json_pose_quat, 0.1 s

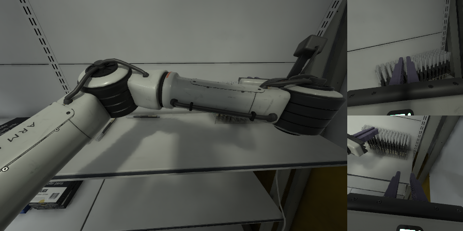R 405 -405 1313, 70 23 -67, 31 -95 0, 30. L 600 -148 1266, 99 -10 -9, -10 -100 1, 10. Base. Head 13 31. Camera 158 20 1366, 84 20 -51, 23 -97 0
{"right": {"position": [0.405, -0.405, 1.313], "rotation": [0.063, -0.903, -0.144, -0.400], "gripper": 0.030}, "left": {"position": [0.600, -0.148, 1.266], "rotation": [0.038, 0.736, -0.030, 0.675], "gripper": 0.010}, "base": [0.000, 0.000, 0.000], "head": [0.230, 0.540]}

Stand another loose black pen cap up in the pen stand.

{"left": {"position": [0.599, -0.148, 1.265], "rotation": [0.038, 0.737, -0.030, 0.675], "gripper": 0.020}}
